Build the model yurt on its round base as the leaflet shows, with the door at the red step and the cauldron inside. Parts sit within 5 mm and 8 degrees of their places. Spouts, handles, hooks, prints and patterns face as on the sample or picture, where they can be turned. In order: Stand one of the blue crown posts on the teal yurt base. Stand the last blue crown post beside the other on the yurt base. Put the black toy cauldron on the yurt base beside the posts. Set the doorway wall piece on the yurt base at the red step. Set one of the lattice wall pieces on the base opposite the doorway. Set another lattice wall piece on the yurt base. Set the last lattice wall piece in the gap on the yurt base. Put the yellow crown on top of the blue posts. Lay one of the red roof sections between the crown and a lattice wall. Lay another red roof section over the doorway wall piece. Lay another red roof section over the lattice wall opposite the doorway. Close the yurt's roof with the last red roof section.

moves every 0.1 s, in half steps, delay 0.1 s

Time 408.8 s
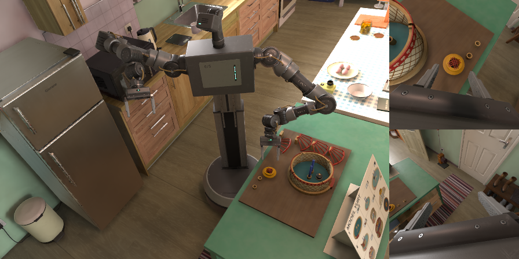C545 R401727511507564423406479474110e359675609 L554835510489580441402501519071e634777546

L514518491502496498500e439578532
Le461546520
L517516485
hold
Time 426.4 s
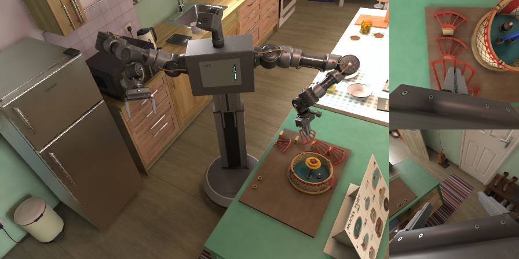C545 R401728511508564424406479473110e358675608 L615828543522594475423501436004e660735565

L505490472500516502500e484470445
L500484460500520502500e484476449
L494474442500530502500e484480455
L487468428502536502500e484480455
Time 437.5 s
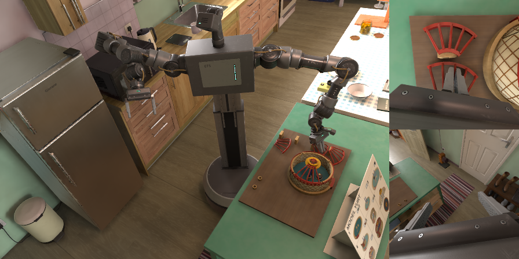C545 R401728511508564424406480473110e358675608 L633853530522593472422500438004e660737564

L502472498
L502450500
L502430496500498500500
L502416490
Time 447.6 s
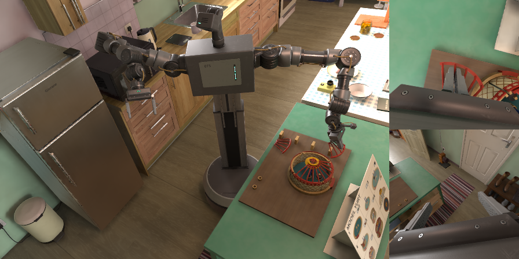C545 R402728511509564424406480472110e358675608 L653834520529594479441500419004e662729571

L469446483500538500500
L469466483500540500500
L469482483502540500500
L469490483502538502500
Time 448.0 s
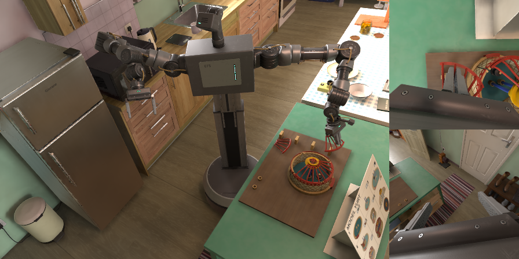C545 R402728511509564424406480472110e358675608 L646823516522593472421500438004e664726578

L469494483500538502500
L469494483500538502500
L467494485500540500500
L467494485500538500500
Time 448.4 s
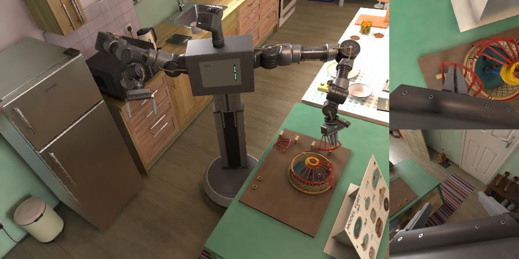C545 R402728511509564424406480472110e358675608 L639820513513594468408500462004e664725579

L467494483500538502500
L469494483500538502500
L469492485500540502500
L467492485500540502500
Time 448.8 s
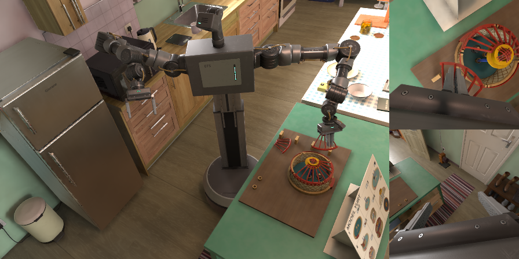C545 R402728511509564424406480472110e358675608 L632818510504594465401500489004e664725579

L467492485500538502500
L467494485500538500500
L467494485500540500500
L469492485500540500500
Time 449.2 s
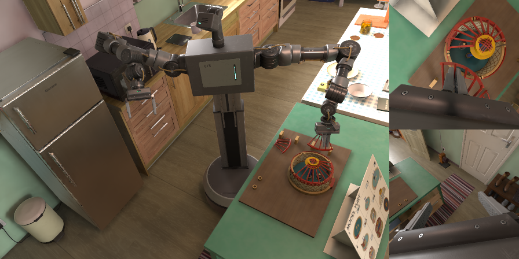C545 R402728511509564424406480472110e358675608 L624815507494594465401500517004e664725578

L469492487500538502500
L467492487500538502500
L467492487500538502500
L469492487500538500500
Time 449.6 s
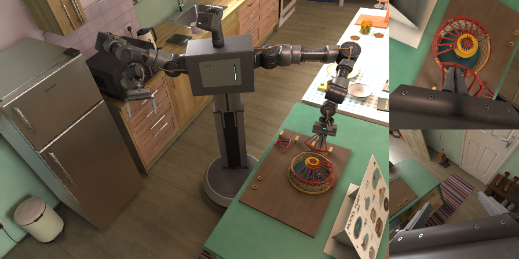C545 R402728511509564424406480472110e358675608 L617812505484593468410499544004e663725575

L469492487500538500500
Re478542513 L467492487500540500500e490494458
L467494487502540500500
L469492485500538500500
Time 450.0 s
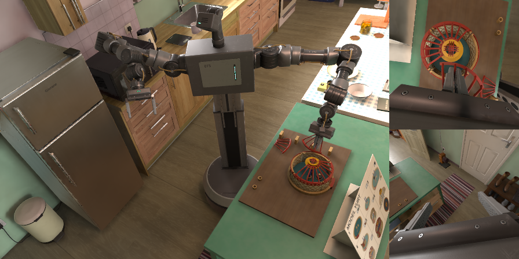C545 R402728511509564424406480472110e358675608 L610810503476593473426500567004e662725569

L470498489500538502500
L470500489500540502500
L469502487500540500500
L469504487500538500500
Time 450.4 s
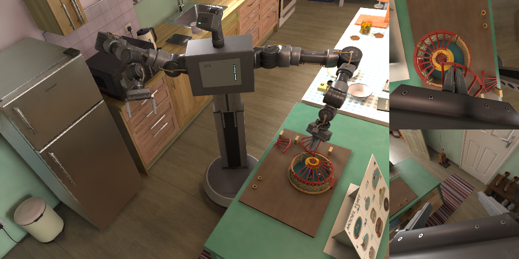C545 R402728511509564424406480472110e358675608 L603809500469593481447500585004e660725563

L470510489500538500500
L470516489502538500500
L470520489502538500500
L472526489500540500500
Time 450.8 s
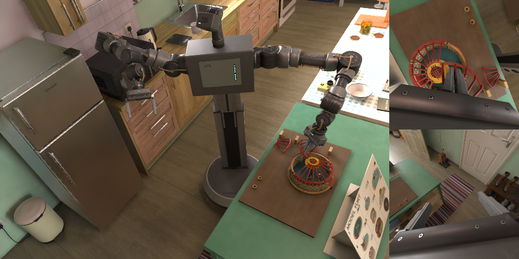C545 R402728511509564424406480472110e358675608 L597810498466593490472500596004e657725553

L472530489500540502500e468498439
L472532489500538502500
L471534487500538500500
L472540489500536500500
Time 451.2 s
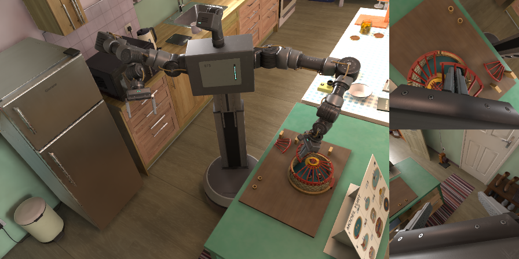C545 R402728511509564424406480472110e358675608 L590816496464593500500500600004e652726543

L476542489500532500500
L482542493500526500500
L492534494498516500500
L498524496500508500500
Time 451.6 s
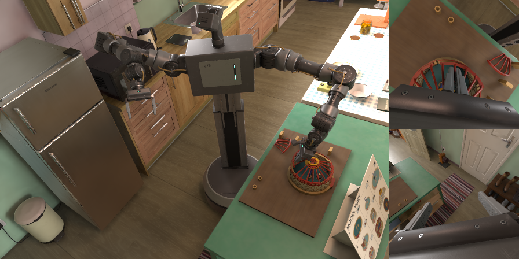C545 R402728511509564424406480472110e358675608 L585823494465593508521499598004e645729533

L500514498
hold
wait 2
L504504500
hold
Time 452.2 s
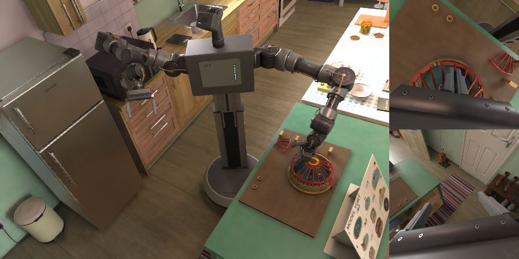C545 R402728511509564424406480472110e358675608 L585825494465593509523499597004e643730531

hold
hold
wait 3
L502502496
hold
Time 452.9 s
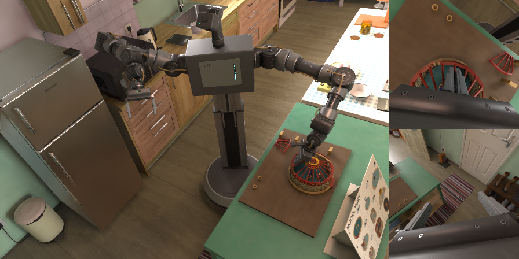C545 R402728511509564424406480472110e358675608 L585826494465593509523499597004e643730532

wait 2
L502506498
L500510498498502500500
L500512498
L502512498
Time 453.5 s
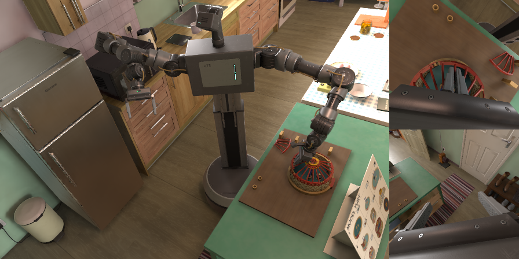C545 R402728511509564424406480472110e358675608 L585826494465593508523500597004e643731531

L504514498
L504514500
L502514500
L502514500
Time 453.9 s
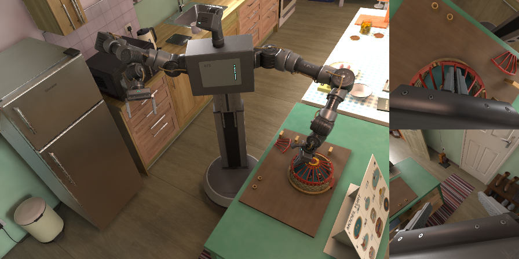C545 R402728511509564424406480472110e358675608 L585828494465593508524500597004e643732531

L502514500
L502512498
L502510498
hold
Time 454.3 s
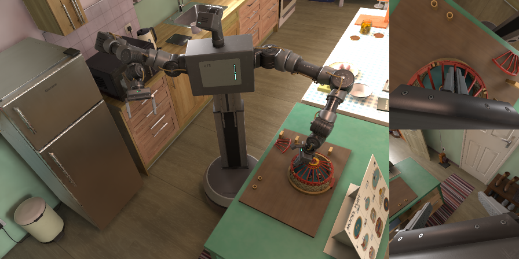C545 R402728511509564424406480472110e358675608 L585830494465593508524500597004e642733531

hold
L502506500500500500510
hold
hold
hold
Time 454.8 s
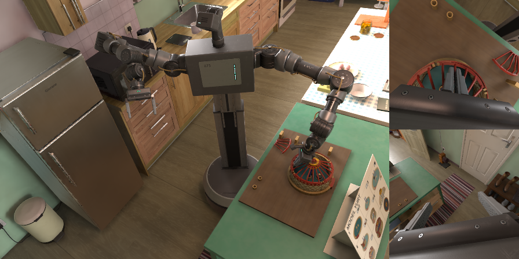C545 R402728511509564424406480472110e358675608 L585830494466594508524500597005e642733530

L504502498
L506496498
L506488496
L510480496
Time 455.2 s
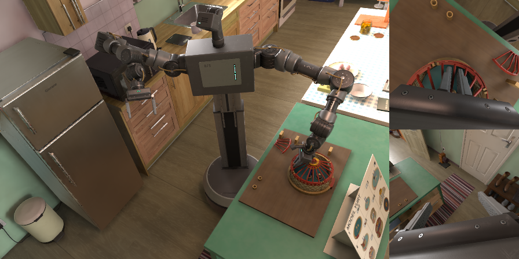C545 R402728511509564424406480472110e358675608 L585830494466594508524500597014e642733531

L512474496
L512476496
L508482500
L504488502
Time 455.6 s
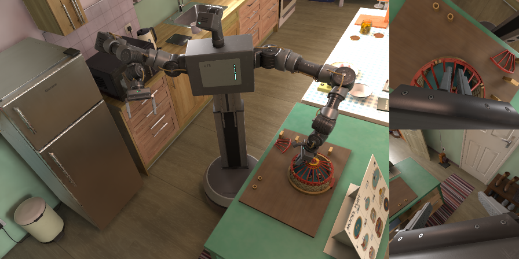C545 R402728511509564424406480472110e358675608 L587825494466594508524500597014e644730532

L502492508502504498500
L499494524502508496500
L494496540502514492500
L490504562504522488500
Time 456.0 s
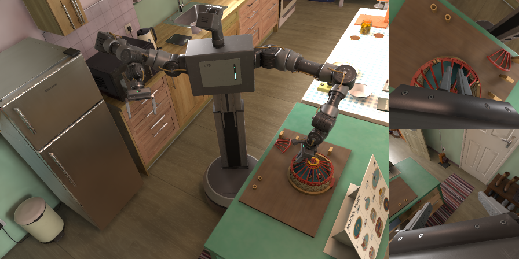C545 R402728511509564424406480472110e358675608 L587822496467594510526499596014e645729533

L489512576503526484500e483492477
L489524584503530484500e477500471
L487532587503530482500e471506465
L487536587501530482500e462514457
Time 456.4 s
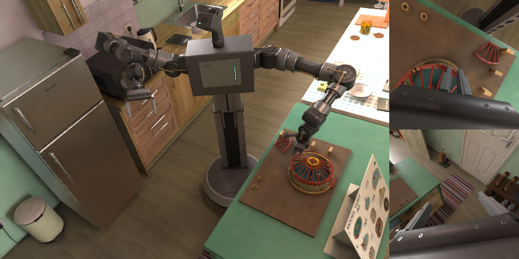C545 R402728511509564424406480472110e358675608 L584824511479597516542494590014e644728532

L489538584501530482500
L489536582501532484500
L489534580499532484500
L491532574497528484500
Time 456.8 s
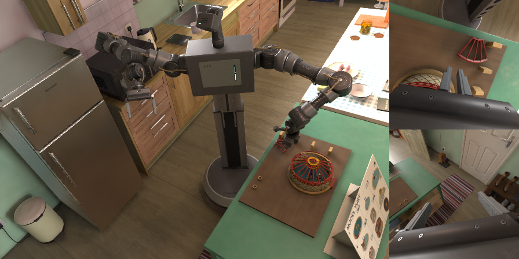C545 R402728511509564424406480472110e358675608 L581831529496598519560487579014e638732526

L490528562498524488500
L494520542500516492500
L499514526500510494500
L502510512
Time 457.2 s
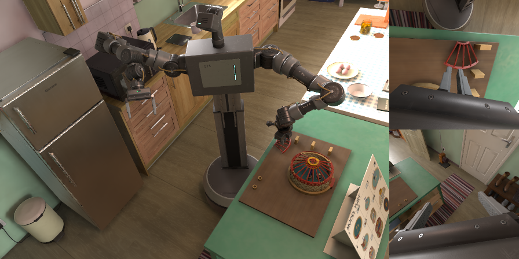C545 R402728511509564424406480472110e358675608 L579835542508598517571482568014e629740519

hold
L502504500500502500500
L502504500
hold
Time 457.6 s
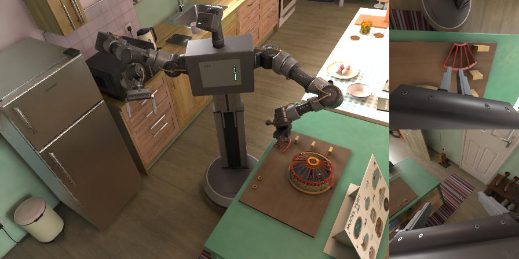C545 R402728511509564424406480472110e358675608 L579836543510598517572481566014e627741518

hold
L504512500
L506522502
L508536504
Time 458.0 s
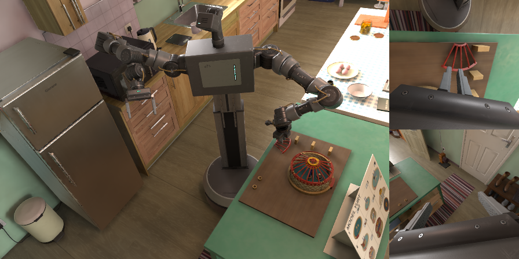C545 R402728511509564424406480472110e358675608 L579837544510598517573481566014e627742518

L508548504
L506556506e470534489
L506556508
L506550506
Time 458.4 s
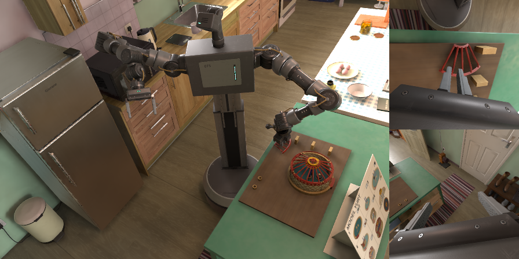C545 R402728511509564424406480472110e358675608 L580846545510598517573481566014e627747519

L506542506
L504530502
L504520502
L504512500
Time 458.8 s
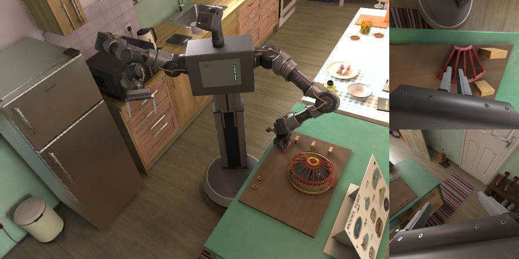C545 R402728511509564424406480472110e358675608 L580853546510598517573481566014e627753521

hold
hold
L502502500500500500486
hold
hold
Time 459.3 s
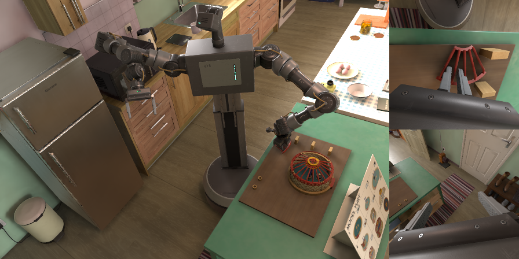C545 R402728511509564424406480472110e358675608 L580854546510598516573481566013e627753522

hold
hold
L504494498
L504482498
L504462498
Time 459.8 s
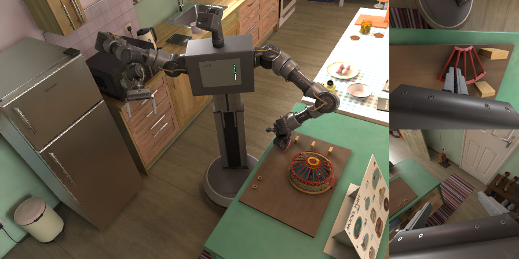C545 R402728511509564424406480472110e358675608 L580853546510598516573481566004e627753521

L506448496502496502500
L512442492502490504500
L517448485504482506500
L521460479506474510500
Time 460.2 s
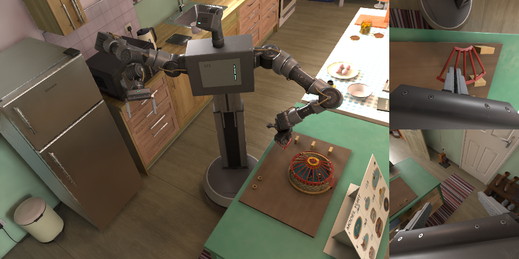C545 R402728511509564424406480472110e358675608 L581843546508598517571482568004e631746522

L527470475506470512500
L529474471505466514500
L529476471505464514500
L529478469505464514500
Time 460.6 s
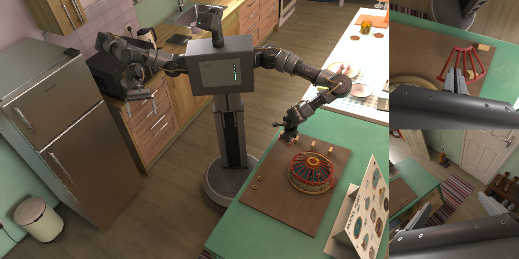C545 R402728511509564424406480472110e358675608 L586835541497598521557484581004e643737532

L529478469503466514500
L529476467503466514500
L529476467501464514500
L529480467501464514500
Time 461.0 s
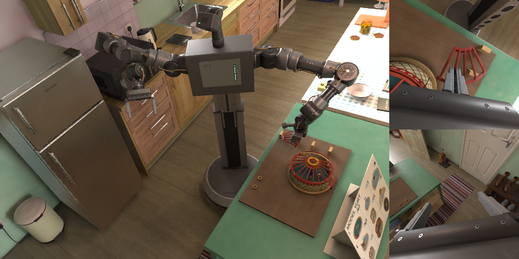C545 R402728511509564424406480472110e358675608 L591829535482596521536487592004e652731545

L531482467499464514500
L533486465499464514500
L531490465497464516500
L529494465497466514500
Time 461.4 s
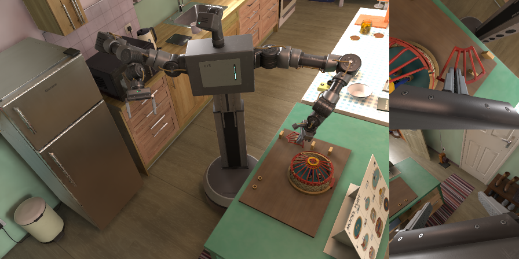C545 R402728511509564424406480472110e358675608 L597825528468594514513490599004e658729556

L531496465497466514500
L531496463495464514500
L533496463495464514500
L533496463492464512500
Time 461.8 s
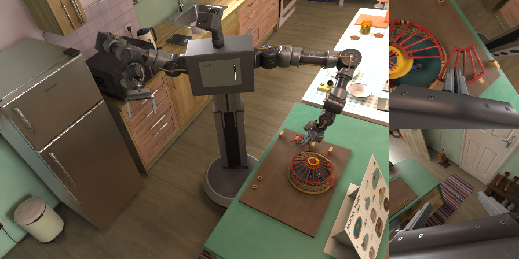C545 R402728511509564424406480472110e358675608 L602823521456590502488493599004e661728565

L533496463492466512500
L535498463492466512500
L534498461490464512500
L534496461488464510500
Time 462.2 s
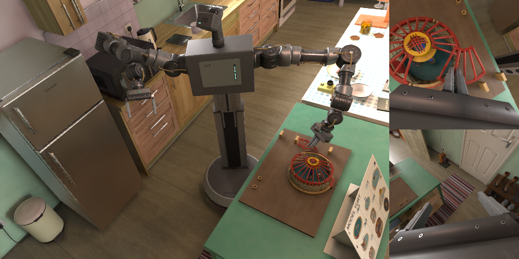C545 R402728511509564424406480472110e358675608 L609821513450585486465495593004e663727572

L537498463488466510500
L537504465490468510500
L531510467490470508500
L525520473492476506500
